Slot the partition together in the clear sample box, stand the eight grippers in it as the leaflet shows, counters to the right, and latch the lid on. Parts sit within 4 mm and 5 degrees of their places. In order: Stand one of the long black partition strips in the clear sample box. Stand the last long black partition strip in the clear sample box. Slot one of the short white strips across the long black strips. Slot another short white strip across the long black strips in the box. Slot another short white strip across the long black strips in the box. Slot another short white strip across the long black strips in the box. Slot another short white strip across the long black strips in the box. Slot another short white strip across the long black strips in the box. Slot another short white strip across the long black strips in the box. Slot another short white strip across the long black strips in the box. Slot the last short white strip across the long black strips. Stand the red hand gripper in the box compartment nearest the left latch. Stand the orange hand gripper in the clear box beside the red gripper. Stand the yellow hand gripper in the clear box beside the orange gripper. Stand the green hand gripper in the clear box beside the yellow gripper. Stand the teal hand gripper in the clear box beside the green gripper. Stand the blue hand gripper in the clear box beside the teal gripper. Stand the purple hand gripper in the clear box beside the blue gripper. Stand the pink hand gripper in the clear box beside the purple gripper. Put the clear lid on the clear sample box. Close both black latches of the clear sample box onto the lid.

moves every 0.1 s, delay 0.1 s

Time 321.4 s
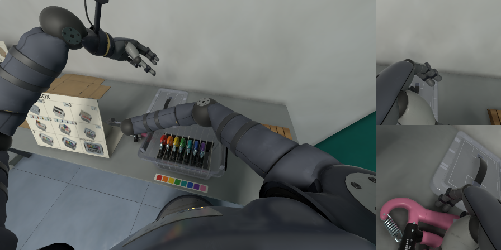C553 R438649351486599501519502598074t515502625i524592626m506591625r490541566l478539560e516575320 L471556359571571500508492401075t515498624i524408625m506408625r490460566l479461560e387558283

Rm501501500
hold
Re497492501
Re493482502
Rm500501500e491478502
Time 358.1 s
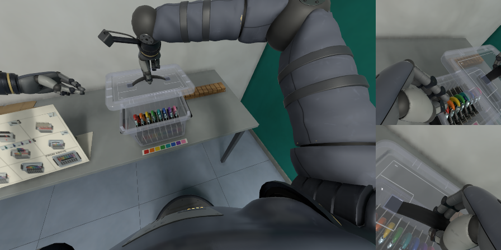C553 R462573363494600493466504594002t515538623i523557624m507551624r490543556l478542551e553519329 L404571343585552494503484401000t515458624i523450625m506450625r490459560l479460555e365562246

hold
R499500500
L499499497
hold
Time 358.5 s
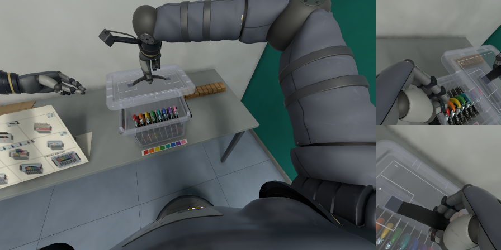C553 R462573363494600493466505594002t515538623i523557624m507551624r490543556l478542551e554519328 L404571343585552494503483401000t515458624i523450625m506450625r490459560l479460555e365562244

hold
hold
hold
hold
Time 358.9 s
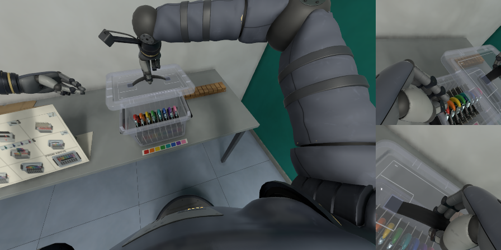C553 R462573363494600493466505594002t515538623i523557624m507551624r490543556l478542551e553519328 L404571343585552494503483401000t515458624i523450625m506450625r490459560l479460555e365562244

R499507495502500498500
R497517491504501497500
R496528488504503496500
R496534487504504496500
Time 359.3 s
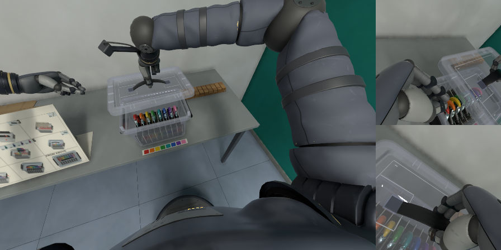C553 R461580360498600497468502595002t515538623i523557624m507551624r490543556l478542551e550520328 L404571343585552494503484401000t515458624i523450625m506450625r490459560l479460555e365562244

R497531491503502497500e488507502
R499521496e493505501
R501509499
R501503500
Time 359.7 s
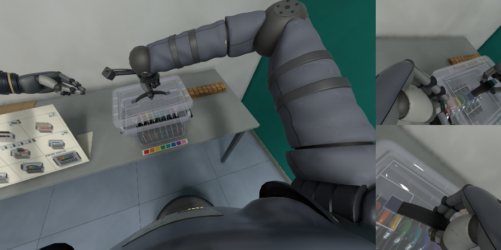C553 R460590358500600500470500595002t515538623i523557624m507551624r490543556l478542551e547522329 L404571343585552494503484401000t515458624i523450625m506450625r490459560l479460555e366561244

hold
hold
R500504499500502501500
R500510498499504503500
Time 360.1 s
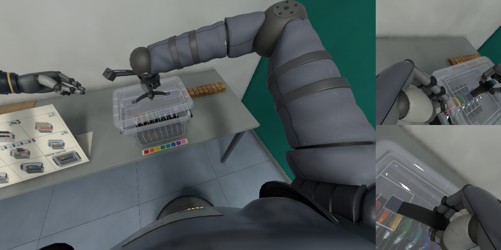C553 R460591358500600500471500596002t515538623i523557624m507551624r490543556l478542551e547523329 L404571343585552494503484401000t515458624i523450625m506450625r490459560l479460555e365562244

R501515498499504503500t501514495i499490496
R501516499
R500516499500501500500
R500514499
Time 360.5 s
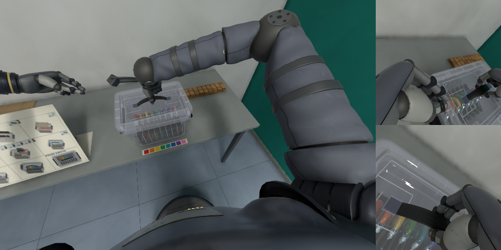C553 R460597357497600499474500597001t514537623i524556624m507551624r490543556l478542551e547526330 L404571343585552494503484401000t515458624i523450625m506450625r490459560l479460555e365562244

R500511500
R500510500
R500509500
R501510499e497501500
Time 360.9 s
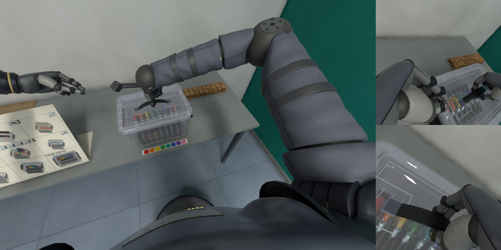C553 R460601358497600499475500597001t514537623i524556624m507551624r490543556l478542551e546529331 L404571343585552494503484401000t515458624i523450625m506450625r490459560l479460555e365562245

R501514499t504514495i498492497e499504501
R501516500e498506501
R501517500t503516495i498494499m499494497
hold
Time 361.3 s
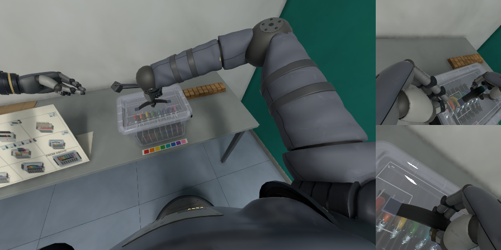C553 R460602359496600500475500597000t514538622i524556624m507551623r490543556l478542551e545529332 L404571343585552494503484401000t515458624i523450625m506450625r490459560l479460555e365562245

hold
hold
R501510500
R501504500
R501496500500500500500
